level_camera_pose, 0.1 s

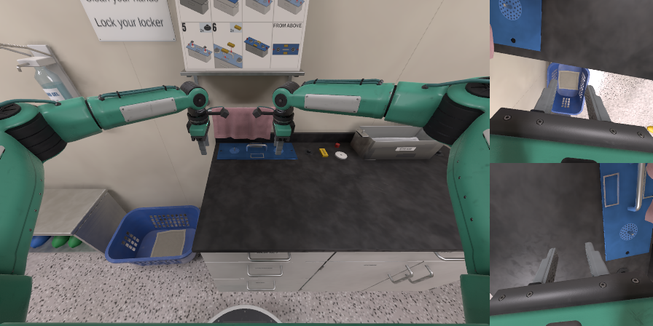R 131 388 532, 0 100 6, 1 -6 100, 45. L -160 388 532, 0 100 6, -1 6 -100, 45. Base. Head 0 41. Camera 538, 0 66 75, 100 0 0
R533597383500600506501494600045 L460597383500600506499506400045 B500500500 E500500

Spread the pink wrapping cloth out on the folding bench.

R533597384494600507504493600045 L460598384505600507502507400045
